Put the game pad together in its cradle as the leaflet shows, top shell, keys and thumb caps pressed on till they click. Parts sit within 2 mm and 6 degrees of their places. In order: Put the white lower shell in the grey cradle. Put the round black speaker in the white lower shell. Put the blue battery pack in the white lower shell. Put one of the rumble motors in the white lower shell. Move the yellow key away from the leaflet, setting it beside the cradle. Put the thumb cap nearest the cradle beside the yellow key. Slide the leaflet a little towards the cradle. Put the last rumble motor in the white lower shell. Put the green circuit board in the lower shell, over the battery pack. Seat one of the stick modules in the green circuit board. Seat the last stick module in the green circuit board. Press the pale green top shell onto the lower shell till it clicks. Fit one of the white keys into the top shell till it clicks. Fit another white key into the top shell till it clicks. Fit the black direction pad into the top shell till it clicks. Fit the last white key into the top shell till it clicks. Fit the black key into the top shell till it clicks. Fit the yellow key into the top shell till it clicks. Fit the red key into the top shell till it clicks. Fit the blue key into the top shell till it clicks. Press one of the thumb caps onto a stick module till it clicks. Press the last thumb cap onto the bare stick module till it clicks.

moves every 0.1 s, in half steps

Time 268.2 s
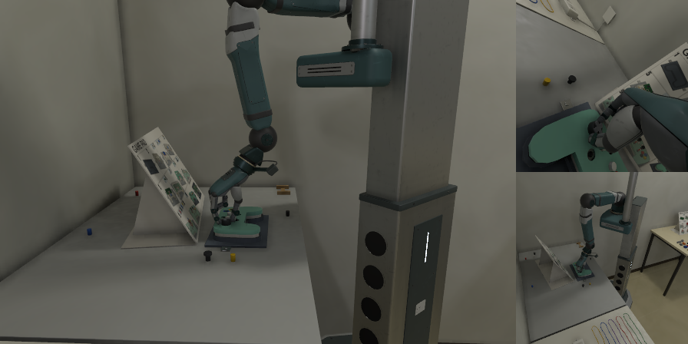C513 R477585477499600507407502463013t515526624i515564625m507545563e493445485

Rt500496500i500504500
Ri500503500
Rt500499500
Ri500502500
R498500500
R498488500
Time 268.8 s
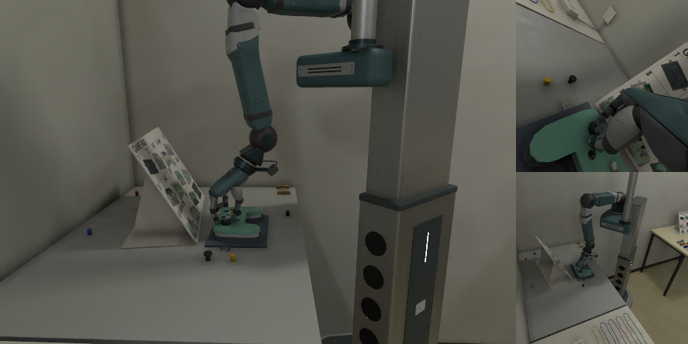C513 R478585477499600507407502463017t514524624i516567625m507545563e493445485

R500478500i500502501
R502484500i500502500m500499504
Rm500500506
Rm500500506
Rm500500506
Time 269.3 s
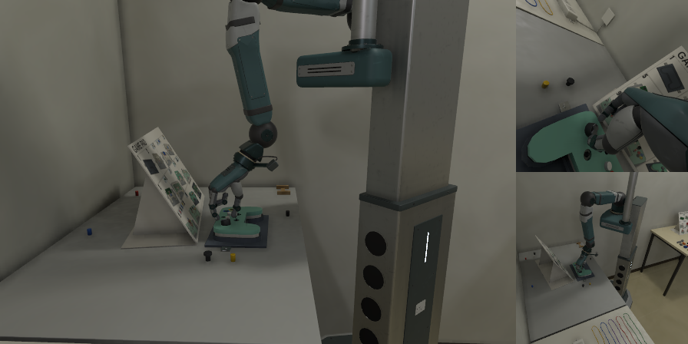C513 R477583477499600507407502463018t514524624i516569625m507544568e493442485

Rt501506500i500495500m500499506
R500502500t501512500i500489500
R500504500t501505500i500496500
Rt500504500i500496500
Rt499499500i500496500
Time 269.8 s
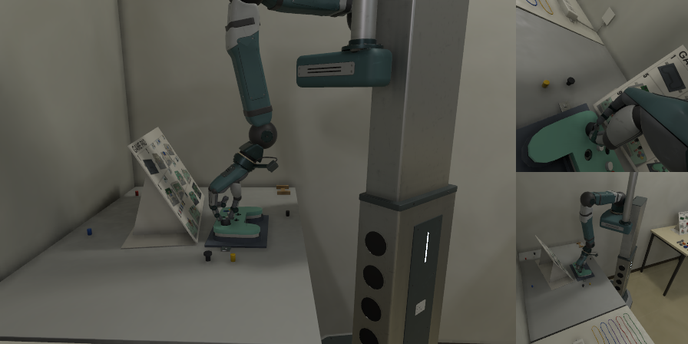C513 R477583477499600507407502463007t515531624i516563625m507543574e493442485

Rt500499500i500496500
Ri501495500
Ri501495500
Ri501495500
Ri500494500
